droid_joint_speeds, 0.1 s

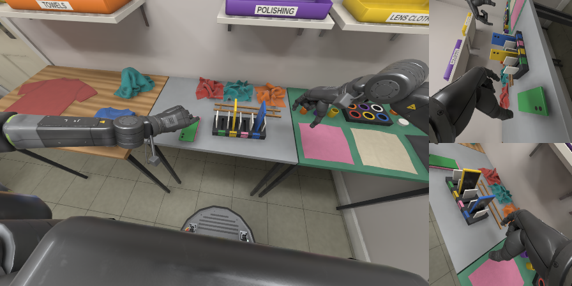R joints 78 65 -68 110 -101 62 -169, 491 -253 171, 0 0 -100, 83 55 0, 50, tips 15 2 125, 15 91 126, 7 44 74, -10 41 66, -21 39 60. L joints 98 69 -121 133 -2 -30 42, 449 178 120, 68 4 -73, -32 91 -25, 57, tips 15 2 124, 15 -95 125, 6 -43 74, -10 -41 66, -22 -39 59. Torso joints 261. Base. Head 8 54. Camera 96 10 556, 53 8 -85, 14 -99 -1

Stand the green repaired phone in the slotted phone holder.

[0.00, 0.00, 0.00, 0.00, 0.00, 0.00, 0.00, 0.47, 0.000, 0.000, 0.000, 0.000, 0.000, 0.000, 0.000, 0.000, 0.000, 0.000, 0.000, 0.000, 0.000, 0.000, 0.000, -0.31, 0.13, -0.01, -0.04, -0.71, 0.25, -0.21, 0.41, 0.000, 0.000, 0.000, 0.000, 0.000, 0.000, 0.000, 0.000, 0.000, 0.000, 0.000, 0.000, 0.000, 0.000, 0.000, 0.000, 0.000, 0.000, 0.00, 0.00, 0.00]
